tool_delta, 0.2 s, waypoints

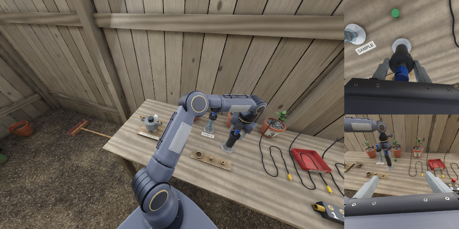R 433 345 -58, 15 36 92, 99 -1 -16, 110. L 376 548 419, -1 100 0, 64 0 -77, 55. Base. Head 46 43. Camera 696, 0 68 73, 100 0 0

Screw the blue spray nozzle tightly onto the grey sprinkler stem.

R500500500 L500500500500500501515 B500500500
